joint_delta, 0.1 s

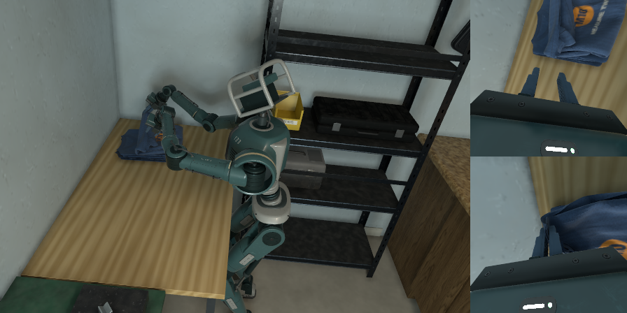R joints 52 34 7 57 28 -74 -116, 656 -543 972, 66 -8 -75, -75 -7 -66, 5. L joints 89 -9 -80 66 64 -65 -11, 543 -213 1044, 45 -44 -78, -89 -13 -44, 36. Torso joints 392. Base. Camera 136 1404 2025, -1 -83 -55, -99 -5 9

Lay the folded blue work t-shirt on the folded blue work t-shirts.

R503499498491499507497497 L499500499500499501500503 B500500500
